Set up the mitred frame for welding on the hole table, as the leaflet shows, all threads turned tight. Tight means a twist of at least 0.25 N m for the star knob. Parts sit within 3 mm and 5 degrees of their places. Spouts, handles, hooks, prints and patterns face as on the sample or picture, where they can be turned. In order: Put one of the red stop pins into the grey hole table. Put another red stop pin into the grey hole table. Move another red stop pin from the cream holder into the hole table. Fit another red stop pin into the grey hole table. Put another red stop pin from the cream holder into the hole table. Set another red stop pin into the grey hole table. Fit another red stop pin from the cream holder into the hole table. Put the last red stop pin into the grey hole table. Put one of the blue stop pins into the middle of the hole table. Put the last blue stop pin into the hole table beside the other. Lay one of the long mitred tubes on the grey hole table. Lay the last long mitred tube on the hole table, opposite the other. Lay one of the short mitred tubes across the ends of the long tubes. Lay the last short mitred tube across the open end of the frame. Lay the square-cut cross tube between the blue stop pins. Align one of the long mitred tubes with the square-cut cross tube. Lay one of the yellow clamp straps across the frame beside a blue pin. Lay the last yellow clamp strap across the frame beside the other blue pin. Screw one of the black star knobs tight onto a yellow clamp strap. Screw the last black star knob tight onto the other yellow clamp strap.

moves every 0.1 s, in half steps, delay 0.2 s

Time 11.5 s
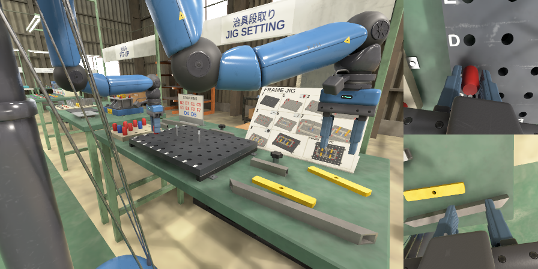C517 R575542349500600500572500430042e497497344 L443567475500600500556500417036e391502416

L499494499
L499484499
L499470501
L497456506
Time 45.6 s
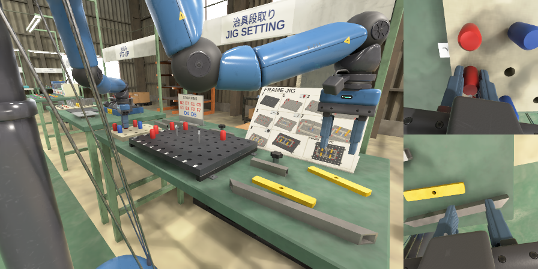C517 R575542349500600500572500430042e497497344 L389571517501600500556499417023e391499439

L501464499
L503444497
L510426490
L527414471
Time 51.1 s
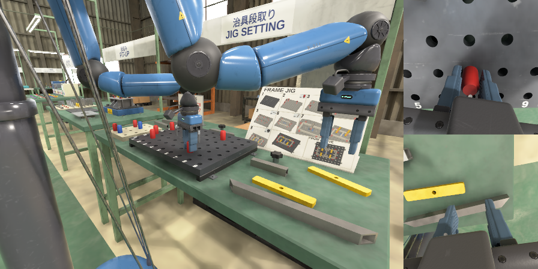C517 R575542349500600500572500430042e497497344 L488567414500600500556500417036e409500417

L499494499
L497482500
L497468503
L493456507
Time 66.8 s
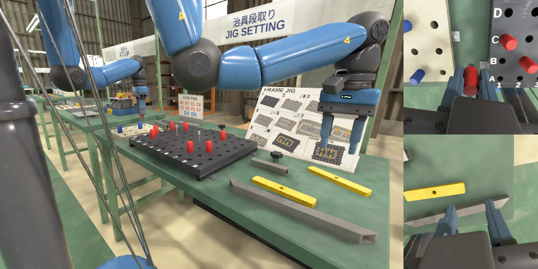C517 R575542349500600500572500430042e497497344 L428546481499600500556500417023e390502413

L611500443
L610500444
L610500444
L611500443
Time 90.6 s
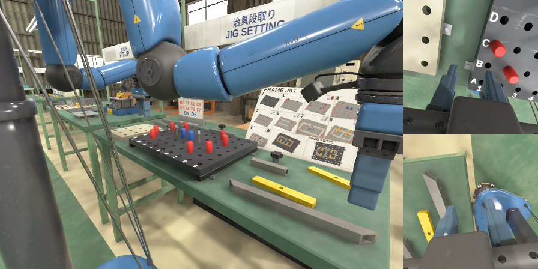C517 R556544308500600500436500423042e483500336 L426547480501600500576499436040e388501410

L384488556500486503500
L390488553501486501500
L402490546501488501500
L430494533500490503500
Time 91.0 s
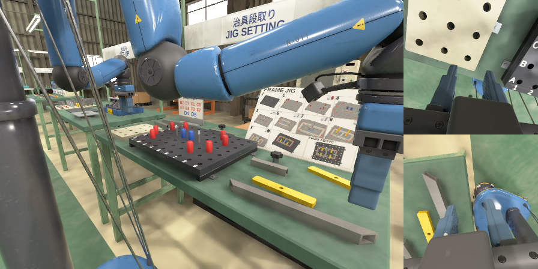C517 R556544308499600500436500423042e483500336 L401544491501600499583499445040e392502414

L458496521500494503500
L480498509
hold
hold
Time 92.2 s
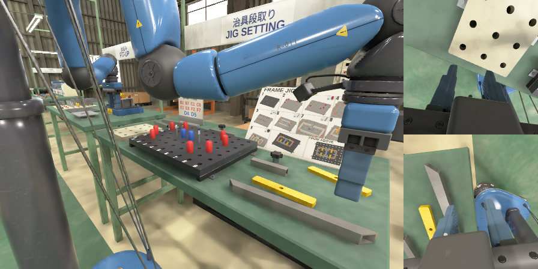C517 R555544316499600501436500423042e481500346 L383541506500600501587500451040e389502431

R500500497 B524537501
B517525501
B507511501
hold
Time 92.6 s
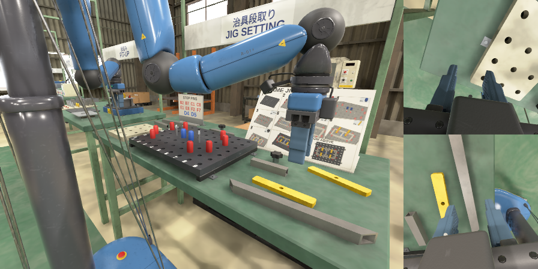C517 R549543342500600499437499423042e476500368 L377544532500600499587499451040e384502453

hold
hold
hold
hold
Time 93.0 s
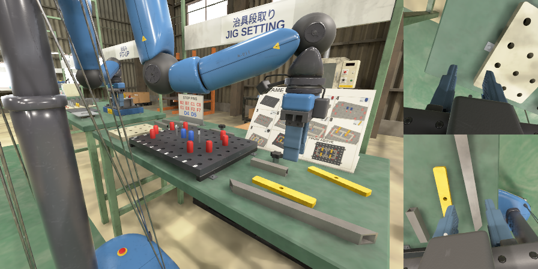C517 R549544344500600500437500422042e475500371 L376542533500600500587500451040e383502456

hold
hold
hold
hold
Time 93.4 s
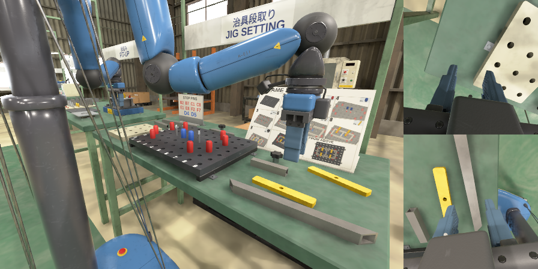C517 R549543344500600500437500422042e476500371 L376543534500600500587500451040e383502456

hold
R500506500e500506500 L500506500e500506500
R500520503e500522500 L500522503e500522500
R500534503e500536500 L500536503e500536500
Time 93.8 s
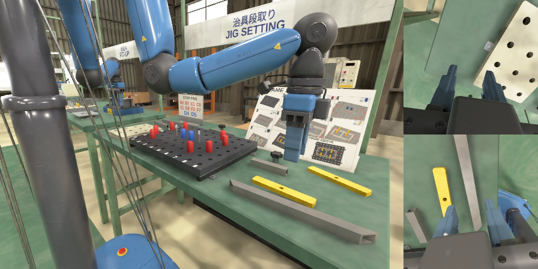C517 R549544344500600500437500422042e475500371 L376542533500600500587500451040e383502456

R499538501e500542500 L500540500e500542500
R500530500e500534500 L500530500e500534500
R500516497e500518500 L499514499e500518500
hold
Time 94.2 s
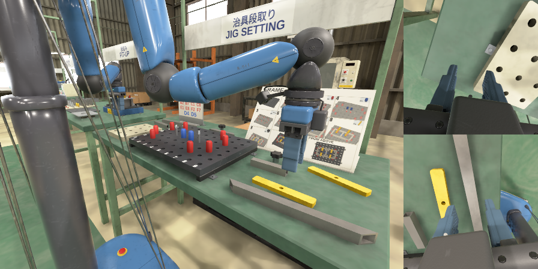C517 R549550344500600500437500422042e475507371 L376549534500600500587500451040e383508456

hold
hold
hold
R499510501
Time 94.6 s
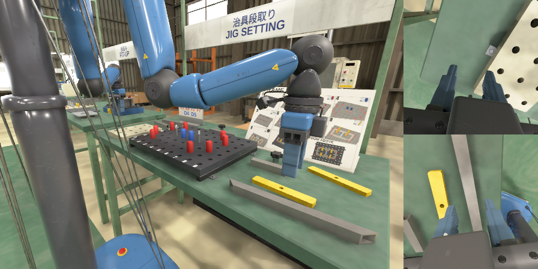C517 R549552344500600500437500422042e476509371 L376551534500600500587500451040e383510456

R499522501
R499538501
R499552501
R499556501
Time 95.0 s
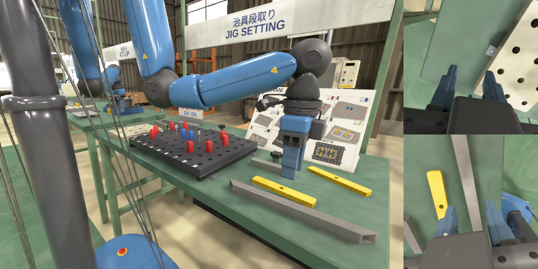C517 R549555344500600500437500422042e475509372 L376551534500600500587500451040e383510456

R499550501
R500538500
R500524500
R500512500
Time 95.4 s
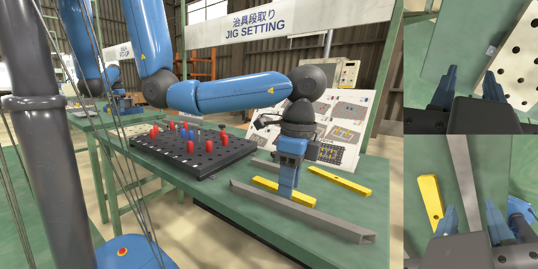C517 R548566344500600500437500422042e474510372 L376551534500600500587500451040e383510456

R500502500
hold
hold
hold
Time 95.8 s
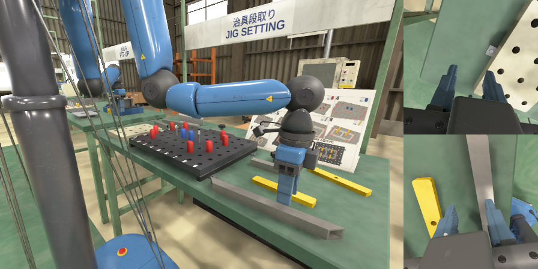C517 R548570344500600500437500422042e474510372 L376551534500600500587500451040e383510456

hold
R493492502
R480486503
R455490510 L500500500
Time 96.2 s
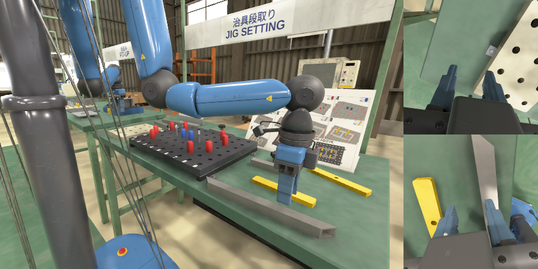C517 R548569344500600500437500422042e474510372 L376551534500600500587500451040e383510456

R434498514
R435512513
R449528510
R472538506
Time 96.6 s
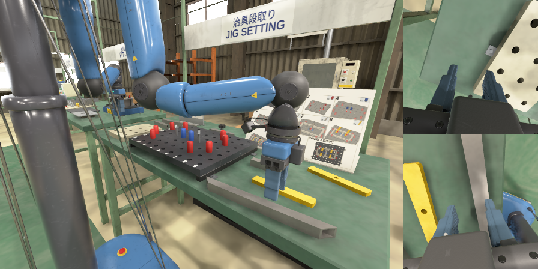C517 R540568346500600500437500422042e465510375 L376551534500600500587500451040e383510456

R490540502
R500536500
R500526500
R500512500
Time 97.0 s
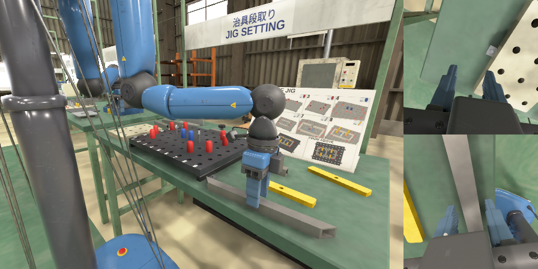C517 R532575348500600500437500422042e459510378 L376551534500600500587500451040e383510456

hold
hold
hold
R500500500500500500460
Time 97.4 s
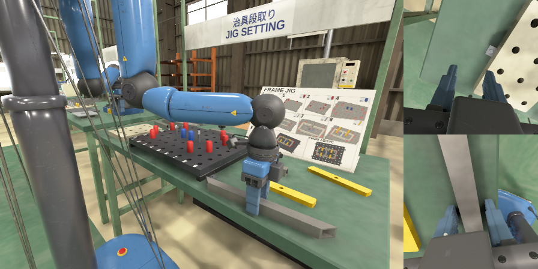C517 R532579348500600500437500423042e459510378 L376551534500600500587500451040e383510456

R500500497500500500460
R500500497500500500460
R499498499 L503500500
R499484501500500500469 L516502504500494500500
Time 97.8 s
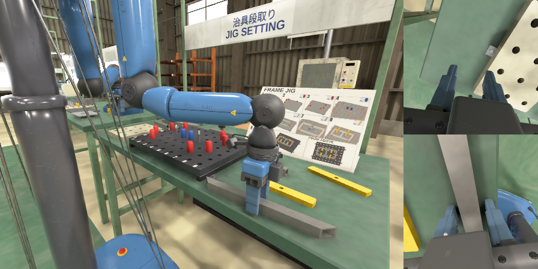C517 R532578348500600500437500423042e459510378 L376551534500600500587500451040e383510456

R500466500 L533504509500484500500
R501440501 L560510518500470500500
R500416508 L587514525500458500500
R501402534 L607518530500450500500
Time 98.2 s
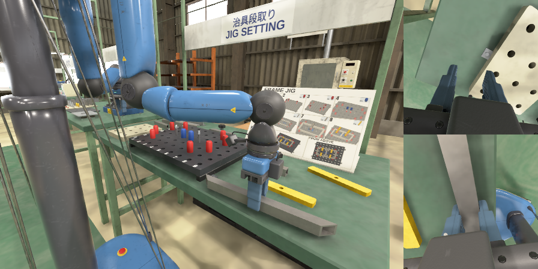C517 R532576347500600500437500423025e459510378 L380552534500600500590500457040e384510457

R502404562500502500500 L615518532501446499500
R502430593 L620518534500444497500
R501462615500502500500 L621518532500444497500
R499484626 L621518532500444500500
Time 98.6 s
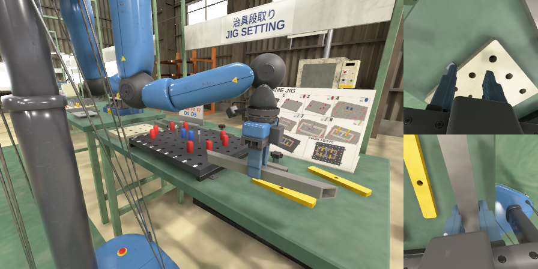C517 R532557355500600500436500423025e457510378 L402555540499600500600501491040e386510463

R498492627 L621518532501442499500
R495496627503502500500 L621518532501442499500
R490498626 L620518534500444497500
R485498629 L618520532500444497500
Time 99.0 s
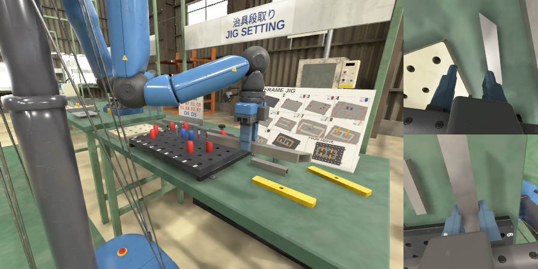C517 R532552381500600499435499424025e455510376 L429559548499600500594501534040e395507475

R481496628500502500500 L611522531501448499500
R473496627 L590520525501458499500
R468496624503502500500 L561520517500470497500
R459496621 L530522509500484497500
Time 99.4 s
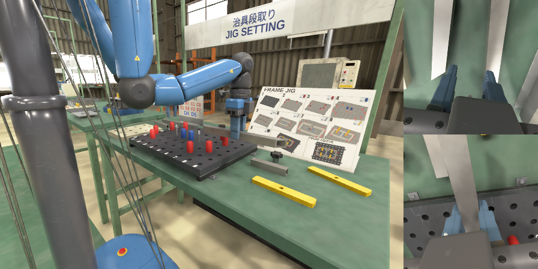C517 R529552408500600499434499425025e459510375 L454564554499600500573500569040e410498489

R451494619503502500500 L509520503
R441494615 L497512500
R433496611501502501500
R425496605501502501500 L497498500500500500500
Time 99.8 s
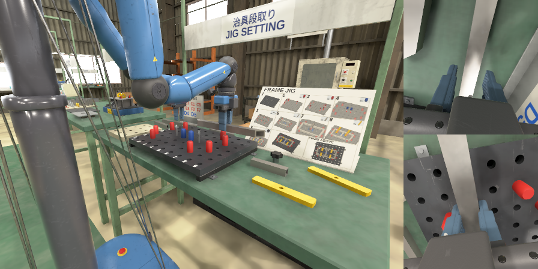C517 R521552435501600499432500426025e465510380 L463569557500600500562500578040e416493494

R420498598501502501500 L500498500
R427502582501502501500
R439506564
R461512541503502500500
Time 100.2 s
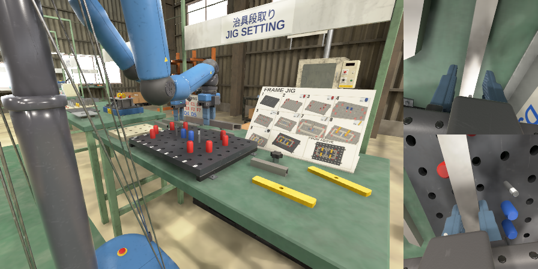C517 R506552457500600499431500427025e468509389 L463569557500600500562500578040e416493494

R479514522
R492508506500500500500
R497500500
hold
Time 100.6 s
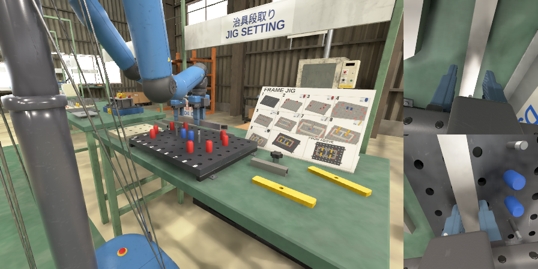C517 R496555467500600500430500428025e468509393 L463570557500600500562500578040e416493494

hold
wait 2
R499494501
L497498500
hold
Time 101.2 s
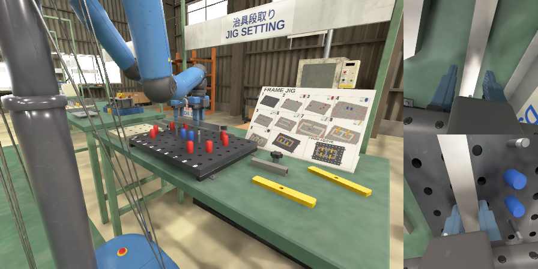C517 R496556467500600499430500428025e468509394 L463570557500600500562500578040e416493494

hold
hold
R499502499501500501500
R497508497
R497516497501500501500
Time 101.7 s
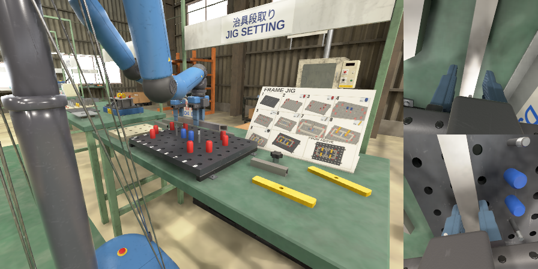C517 R496556468500600499430500428025e468509394 L463569557500600500562500578040e416493494

R499520499
R499524499
R500524500
R500522500
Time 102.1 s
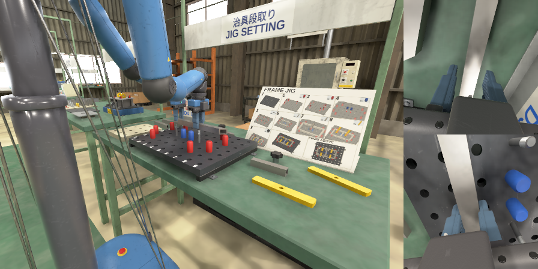C517 R496560467499600500430500428025e468509393 L463569557500600500562500578040e416493494

R501518501
R501514501
R500510500
R500504500
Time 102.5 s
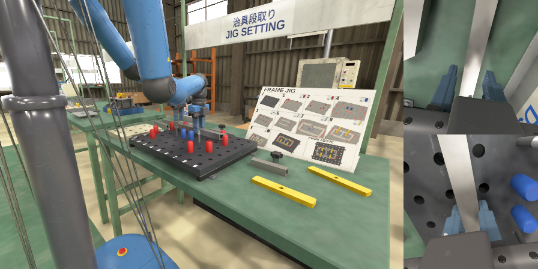C517 R496566468499600500430500428025e468509393 L463569557500600500562500578040e416493494

R500500500
hold
hold
R500502500500500500517
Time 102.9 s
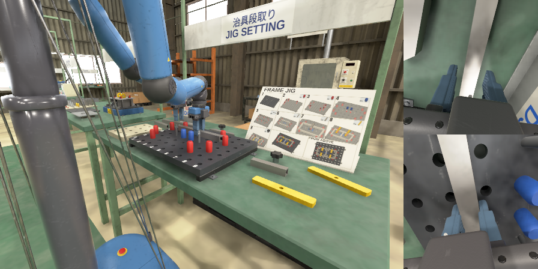C517 R496568468500600500430500428025e468509393 L462569557500600500562500578040e416493494

hold
hold
hold
hold
hold
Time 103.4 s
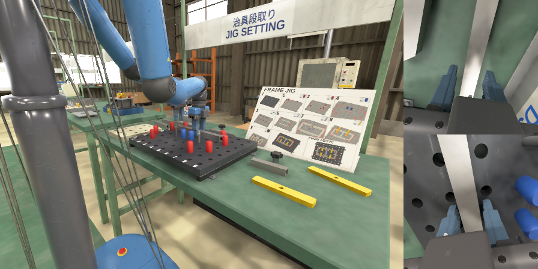C517 R496568468500600500431500428042e468509393 L462569557500600500562500578040e416493494

R499496499 L501500499
R499484499 L503508500
R500468497 L503518500
R505448491500496500500 L503528500501500501500
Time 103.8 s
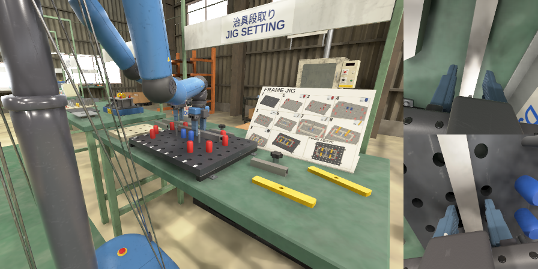C517 R496568468500600500430500428042e468509393 L463570557500600500562500578040e416493494

R511438477500492500500 L501534501
R527444446500480500500 L500530500
R542460413500468500500 L499522499
R550476393500460500500 L499510499
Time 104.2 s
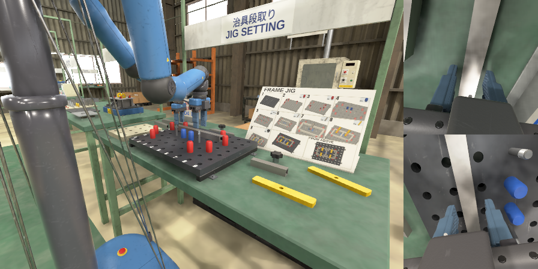C517 R498556464500600501434500425042e468509391 L463576557500600500562500578040e418491496

R552488384500458500500
R555496384499458499500
R555500384499458499500 L500500500
R555500384497458500500
